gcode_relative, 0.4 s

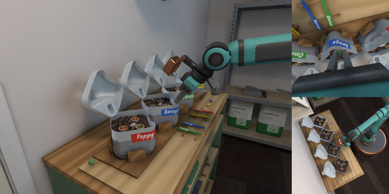R 563 259 163, 54 19 -82, -33 94 0, 17. Camera 124 787 436, 73 -59 -36, -64 -77 -2

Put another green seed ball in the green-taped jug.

G91 G1 X66.3 Y-63.2 Z3.9 A0.0 B0.0 C0.0 S14.9
